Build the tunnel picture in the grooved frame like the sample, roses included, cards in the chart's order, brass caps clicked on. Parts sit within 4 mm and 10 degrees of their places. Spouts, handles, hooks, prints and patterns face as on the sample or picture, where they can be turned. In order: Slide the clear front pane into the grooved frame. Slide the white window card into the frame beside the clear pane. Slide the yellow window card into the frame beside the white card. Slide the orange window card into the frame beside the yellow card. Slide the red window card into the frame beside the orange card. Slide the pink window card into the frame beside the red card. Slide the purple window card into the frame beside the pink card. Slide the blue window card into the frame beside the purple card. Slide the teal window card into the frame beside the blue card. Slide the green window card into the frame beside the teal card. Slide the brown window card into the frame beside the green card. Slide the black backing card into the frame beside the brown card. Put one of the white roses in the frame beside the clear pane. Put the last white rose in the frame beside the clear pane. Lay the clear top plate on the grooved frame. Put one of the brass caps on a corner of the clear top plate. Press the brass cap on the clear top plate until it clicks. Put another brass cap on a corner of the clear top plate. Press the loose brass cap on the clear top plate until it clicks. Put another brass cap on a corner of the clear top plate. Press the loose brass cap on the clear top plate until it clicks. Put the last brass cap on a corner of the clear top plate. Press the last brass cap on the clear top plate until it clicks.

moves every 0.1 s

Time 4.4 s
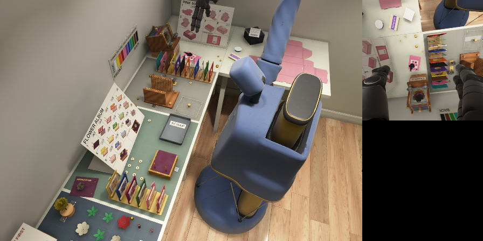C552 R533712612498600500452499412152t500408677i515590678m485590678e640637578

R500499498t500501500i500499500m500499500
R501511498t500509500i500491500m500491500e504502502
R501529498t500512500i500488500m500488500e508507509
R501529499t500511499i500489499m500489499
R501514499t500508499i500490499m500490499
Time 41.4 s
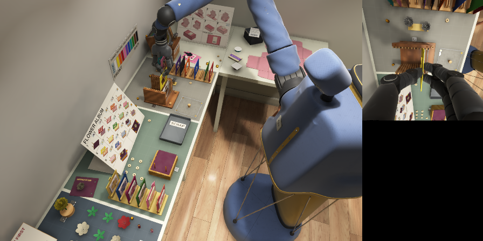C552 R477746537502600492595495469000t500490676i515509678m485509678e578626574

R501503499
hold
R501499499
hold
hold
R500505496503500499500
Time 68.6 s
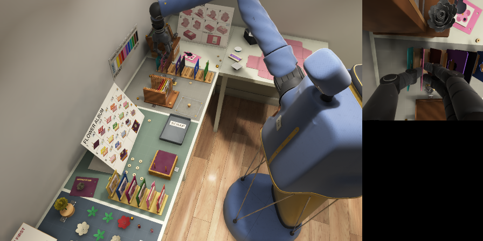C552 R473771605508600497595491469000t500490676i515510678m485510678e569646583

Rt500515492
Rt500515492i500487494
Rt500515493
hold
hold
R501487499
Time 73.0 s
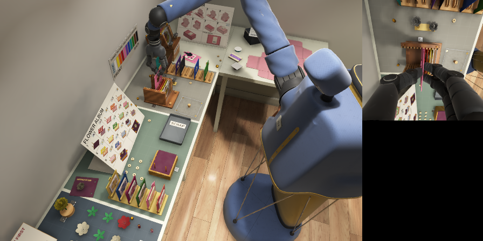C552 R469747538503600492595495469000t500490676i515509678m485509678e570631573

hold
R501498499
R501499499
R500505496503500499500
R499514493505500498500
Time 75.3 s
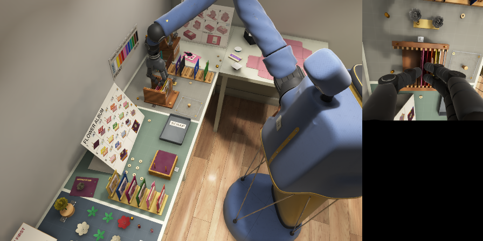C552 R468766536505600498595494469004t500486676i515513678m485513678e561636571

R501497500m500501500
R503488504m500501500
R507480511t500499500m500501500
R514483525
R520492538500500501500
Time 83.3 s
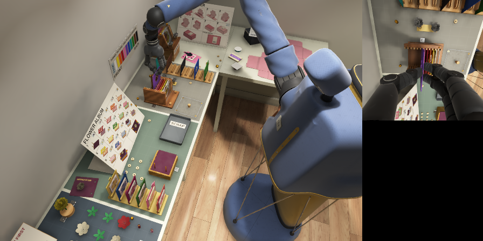C552 R466747539503600493595495469000t500490676i515509678m485509677e568629571

R501505496503500499500
R499515493505500498500
R499529493505500499500
R500537496
R501533499501500500500
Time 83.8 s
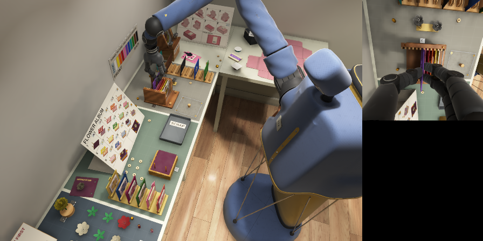C552 R466759538505600499595495469000t500490676i515509678m485509677e562632568

R502521500
R501509498e495511505
R502502498
R501500499
hold
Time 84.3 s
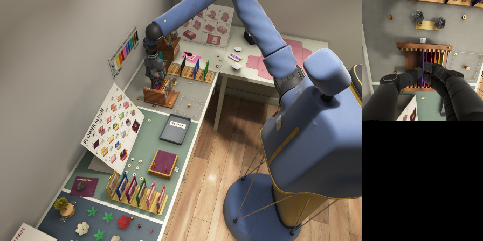C552 R466765538505600499595495469000t500490676i515509678m485509677e559635569

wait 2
Rt500512495i500490496m500490496
Rt500504499i500497499m500497499
Rt500499500i500501500m500501500
Rt500498500i500502500m500502500
Rt500497499i500503499m500503499
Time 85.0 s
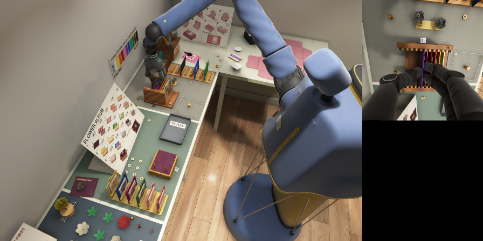C552 R466766538505600499595495469000t500488676i515511678m485511678e559635569

hold
Ri500502500m500502500
Rt500499501
R502496499t500498501i500501501m500502501
R506488502i500501501
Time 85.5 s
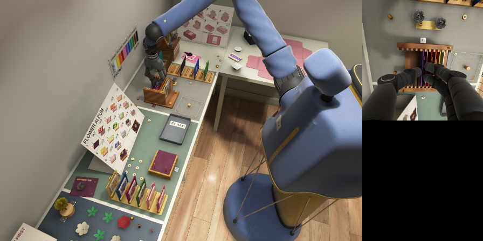C552 R466765538505600499595495469005t500485676i515513678m485513678e559635569

R512480508i500501500
R524483518
R535492527499500499500
R541499532
R541500533
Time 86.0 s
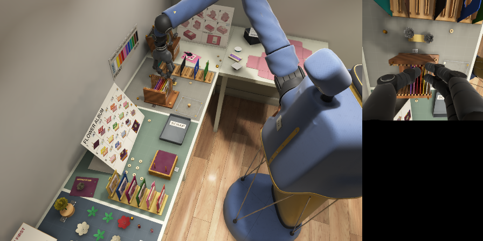C552 R479760549505600498595494469007t500484677i515514678m485514678e575634579

R541500532500500498500
R541500531e535513525
R542501532
R543501533
R542500533501500498500
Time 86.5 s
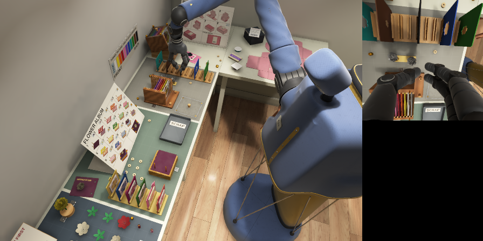C552 R501761567506600497595493469007t500484677i515514678m485514678e598641593

R541500532
R540500531501500498500e534494504
R539501530500500498500e530474490
R534499527e525477490
R528500521
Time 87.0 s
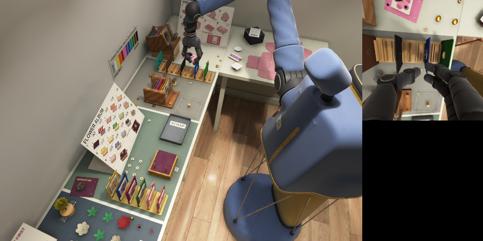C552 R522762583509600496595491469007t500484677i515514678m485514678e617637595

R519503515
R511504509
R505502502
R502499499
hold
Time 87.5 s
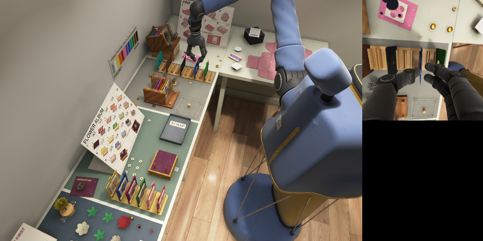C552 R527764588509600497595490469007t500484677i515514678m485514678e622638596

R501498499
R501499499
hold
hold
hold
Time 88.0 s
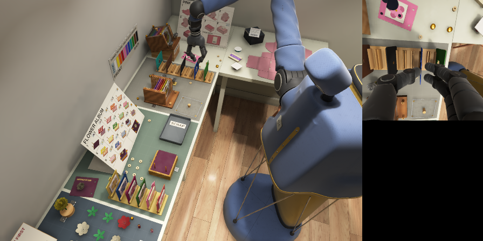C552 R527765588509600497595490469007t500484677i515514678m485514678e622638596

R500503499500500499500
R499509499
R499513499
R501513499500499500500
R502508499
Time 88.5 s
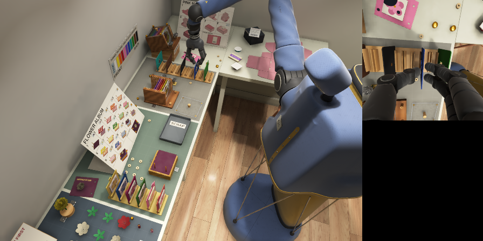C552 R527770588511599497595489470007t500484677i515514678m485514678e619640597

R502503499
R501500499
hold
Rt500504500i500496500m500496500
Rt500505500m500495500
Rt500505500i500496500m500495500
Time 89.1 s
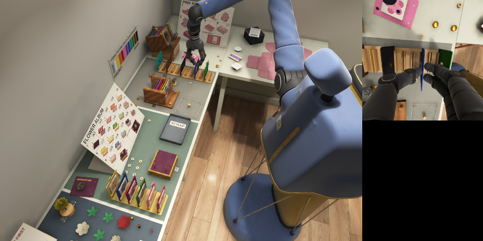C552 R527771588510599497595489470002t500487677i515512678m485512678e619641598

Rt500505500i500495500m500495500
Rt500501500i500499500m500499500
Rt500507497i500495498m500495498
Rt500513493i500491495m500490495
Rt500517491i500488494m500486493
Rm500487494
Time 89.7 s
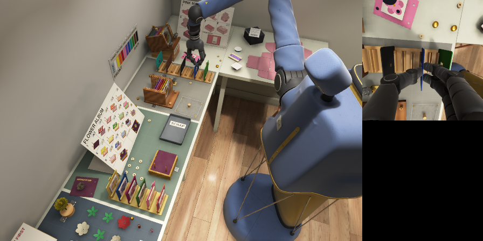C552 R527771588510599497595489470000t500490676i515510677m485509678e619641598

Rt500516492i500488495m500486494
hold
hold
R500486499
R500473498
R498462490
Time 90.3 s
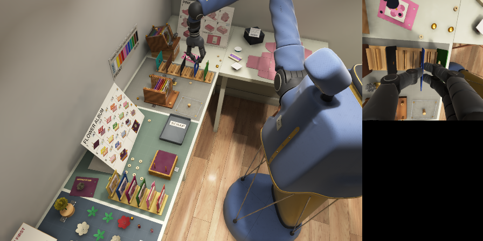C552 R526764587510599497595489470000t500491676i515510677m485509678e620638596

R495457483499500501500
R494453478
R492453476499501501500
R483458474499501502500
R473467474498500502500
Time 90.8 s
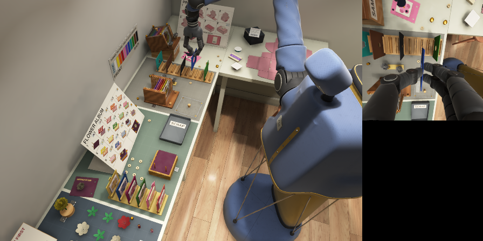C552 R520741575507600496595492469000t500491676i515510677m485509678e621627588

R462481476
R454493478498500501500
R451499479
R451500480499500502500
R451499480499500503500
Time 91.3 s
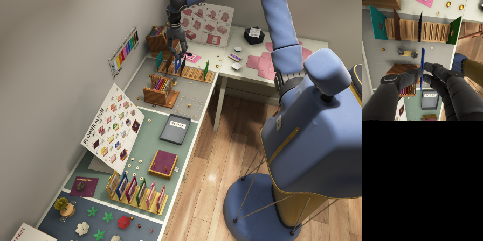C552 R494738564506600493595492470000t500491676i515510677m485509678e599622580

R452500480499501503500
R453500478499501503500
R455501474499500503500
R461500470
R467500468499500502500e468511492
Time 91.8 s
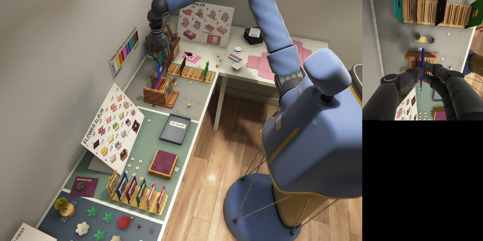C552 R470739550504600492595494470000t500491676i515510677m485509678e577622569

R476501469e474517500
R484503474e480514500
R491504481
R496503488
R500502494
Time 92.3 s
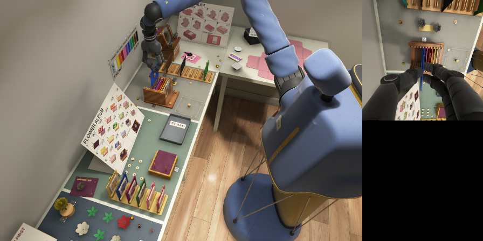C552 R463742540503600492595494469000t500491676i515510677m485509678e568626567

R501500498
hold
R501499499
hold
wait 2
R502499499
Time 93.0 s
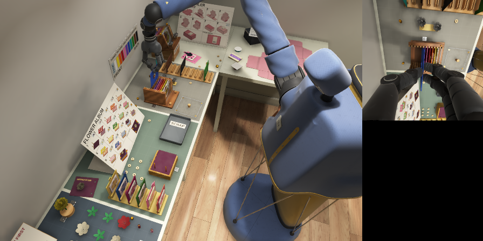C552 R463742539503600491595495469000t500491676i515510677m485509678e568626568

R502502500501499501500
R502504500
R502504500500499501500
R502503500
R502503501
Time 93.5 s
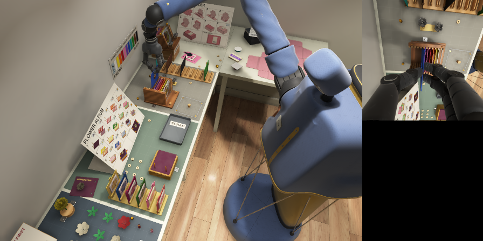C552 R464745540502600492596496471000t500491676i515510677m485509678e569627569

R502503502
R502504501501500500500
R501504499502500499500
hold
R501499499501500500500
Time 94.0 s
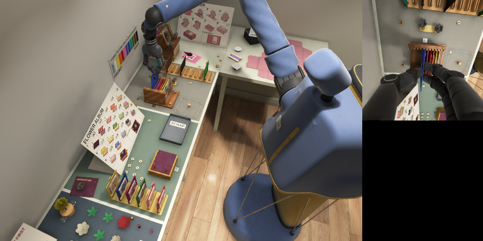C552 R464747540503600493596495471000t500491676i515510678m485509678e567628568

hold
hold
R500506496503500499500e488509499
R498515492506500498500e480515499
R498530493e478520501
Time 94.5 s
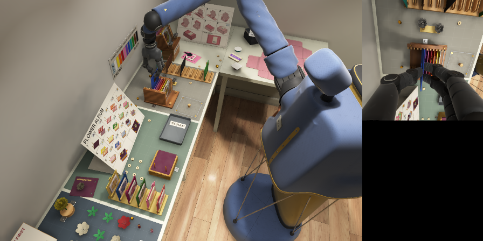C552 R463752539504600498596496471000t500491676i515510678m485509678e564630568

R500538496503500499500e482521503
R502534498501500500500e487518504
R502521498e492513504
R502509498
R501503499
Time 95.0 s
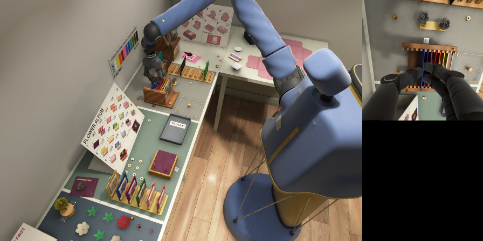C552 R463765539505600499595495471000t500491676i515510678m485509678e558637570

hold
hold
hold
Rt500512495i500490496m500490496
Rt500504499i500497499m500496499
Rt500499500i500501500m500501500
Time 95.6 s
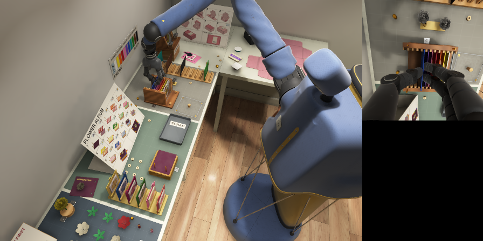C552 R463766539504600499595496471000t500490676i515510678m485509678e558637570

Rt500498500i500502500m500502500
Rt500497499i500503499m500503499
Ri500503500m500503500
Rm500502500
Rt500498500i500501500m500502500
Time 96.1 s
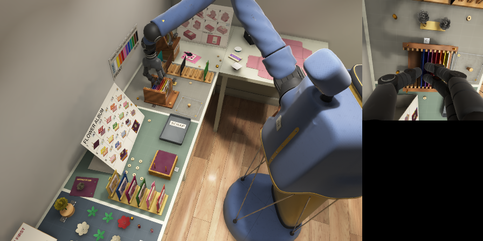C552 R463766539504600499595496471004t500486676i515514678m485512678e558637570

R501497500m500502500
R502488505
R502480513
R501483529500500499500
R501493543
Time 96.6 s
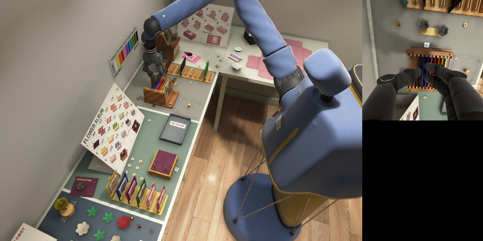C552 R463760545505600499595495471006t500485676i515514677m485514678e561635570

R501499552499501498500t500499500
R502501553
R501500553500500499500e500510508
R502500552501500499500e497510506
R502500552501500499500e494509503
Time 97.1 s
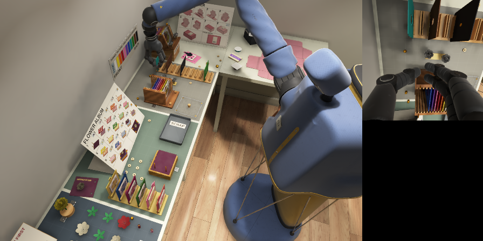C552 R464761574508600497595492470007t500484676i515514677m485514678e564639575

R502500552500500499500e492510502
R501501551500500499500e489511500
R502501549501501499500e486512499
R502501542501500499500
R501501533501500499500
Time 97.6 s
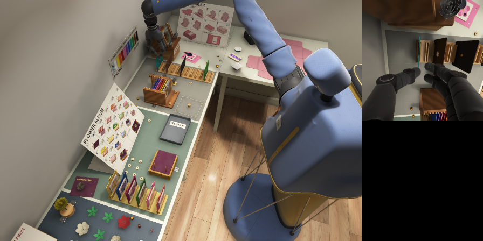C552 R464763601510599496595489470007t500484676i515514677m485514678e561642576

R501502522
R501502512
R502501504
R501500500
hold
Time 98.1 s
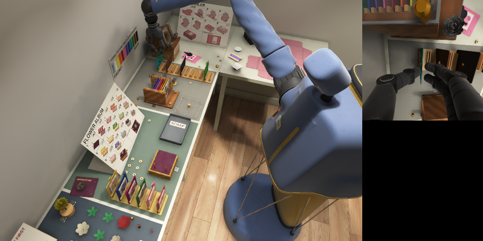C552 R464764608511599497595489469007t500484676i515514677m485514678e559644575

hold
hold
R502504498
R502510498
R502513498
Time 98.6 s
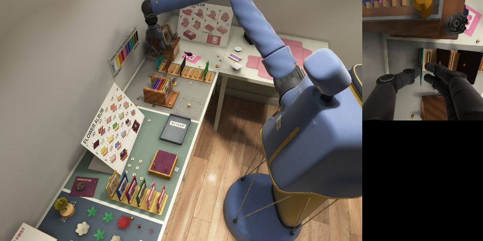C552 R464767608511599497595489470007t500484676i515514677m485514678e558645576

R501512499
R502508499500500500500
R502504499
hold
hold
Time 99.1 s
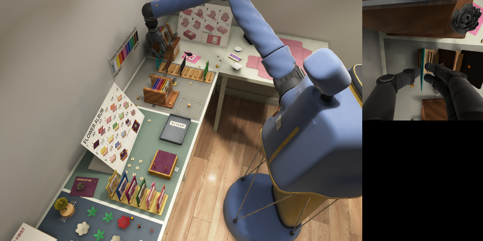C552 R464771608511599497595489470007t500484676i515514677m485514678e558648577

Rt500503500i500497500m500496500
hold
Rt500504500i500496500m500495500
Rt500504500i500496500m500495500
hold
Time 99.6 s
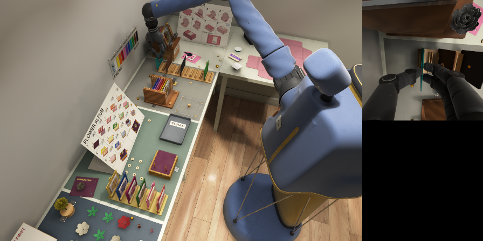C552 R464771608511599497595489470000t500488676i515510678m485510678e558648577

Rt500499500i500501500m500499500
Rt500506497i500496498m500495497
Rt500512494i500491496m500490495
Rt500517492i500488495m500487494
hold
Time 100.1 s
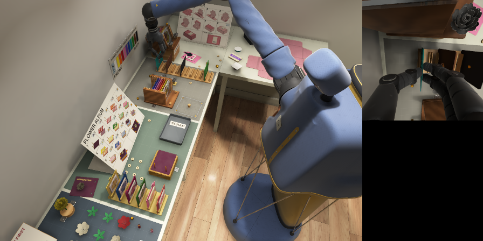C552 R464772608511599497595489470000t500489675i515509677m485508678e558648577

Rt500515493
hold
hold
R500487499
R500475498
R498463492
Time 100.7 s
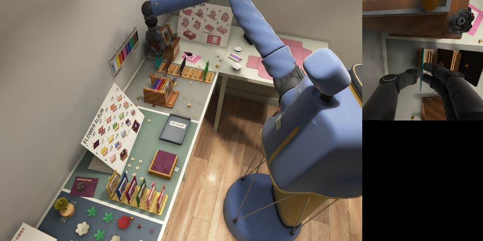C552 R464767608511599497595489470000t500490675i515509677m485508678e558645576

R496458485499500501500
R495454479499500502500e500486490
R496454476499500502500
R496458471498500502500
R498464464
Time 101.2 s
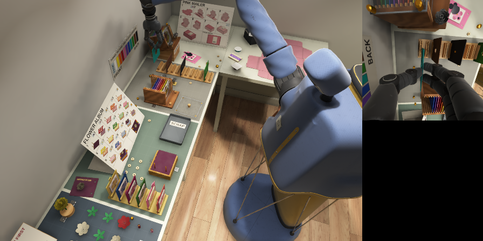C552 R461744597507600495595491470000t500490675i515509677m485508678e563634571

R502477457499501501500
R505489450499501502500
R508497449498500502500
R508499449498500502500
R506501448498500502500e505505509
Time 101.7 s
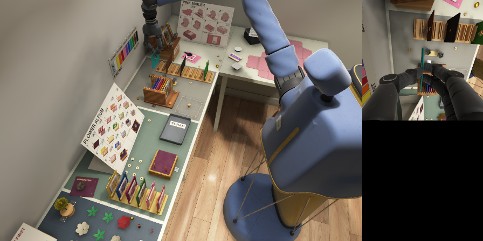C552 R463739571504600493595494469000t500490675i515509677m485508678e571629572

R503501448e500506506
R500502450498500501500
R497502453
R496501460
R496502469
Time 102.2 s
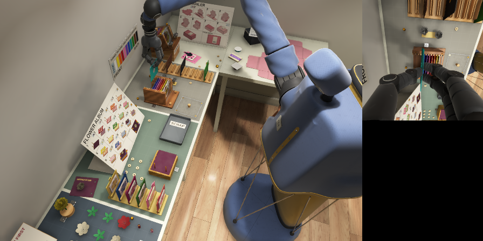C552 R462740546502600492595495469000t500490675i515509677m485508678e569629571

R497504480
R498504488
R499502494
R501500498
hold
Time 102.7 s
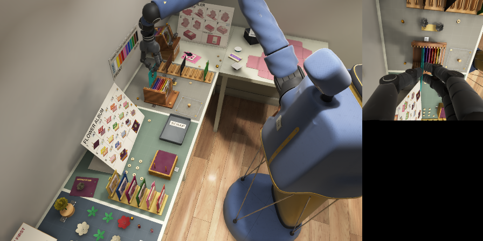C552 R461742540502600491595495469000t500490675i515509677m485508678e566630569

R501499499
hold
hold
hold
hold
R502500500500499501500
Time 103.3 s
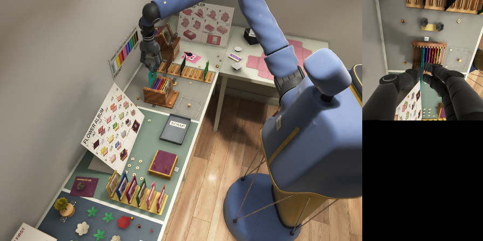C552 R461742540502600491595495469000t500490675i515509677m485508678e566630569

R503502500501498502500
R503504500
R501504499
R501503500
R501503502
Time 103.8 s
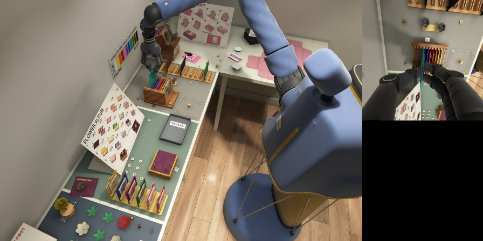C552 R461745541501600492596497471000t500490675i515509677m485508678e567631571

R502503502
R502504500501500499500
R501503498502500499500
hold
hold
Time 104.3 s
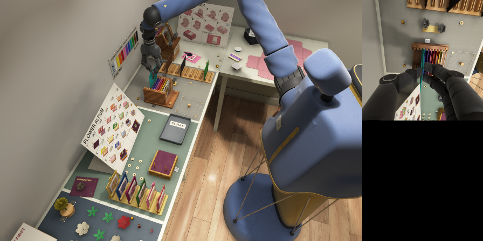C552 R461747541502600494596496471000t500490675i515509677m485508677e565631570

R502498500
hold
hold
R500505495503500499500
R499514493505500499500
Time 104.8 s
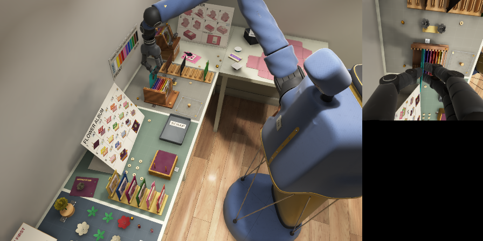C552 R461748541502600495596496471000t500490675i515509677m485508677e564631569

R499528493505500499500
R500538496e482520503
R501534499
R502522500
R502509499
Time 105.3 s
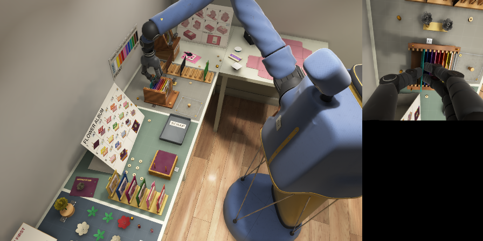C552 R460764540504600499596496471000t500490675i515509677m485508677e558637569

R502502499
R501499499
hold
hold
hold
